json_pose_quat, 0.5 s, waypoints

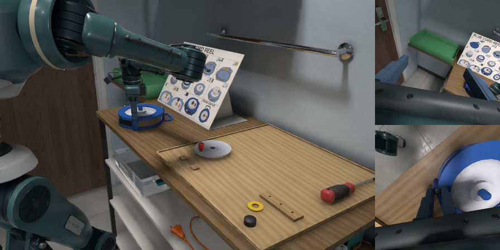R 422 -167 60, 2 1 -100, 89 46 2, 16. L 450 265 417, 87 -31 -38, -34 -94 -1, 110. Base. Camera -541 -697 459, 88 30 -38, 32 -95 0
{"right": {"position": [0.422, -0.167, 0.060], "rotation": [0.007, 0.517, 0.856, 0.010], "gripper": 0.016}, "left": {"position": [0.450, 0.265, 0.417], "rotation": [0.093, 0.816, -0.149, 0.551], "gripper": 0.110}, "base": [0.000, 0.000, 0.000]}

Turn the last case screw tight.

{"right": {"position": [0.422, -0.167, 0.058], "rotation": [0.011, 0.005, 1.000, 0.003]}}
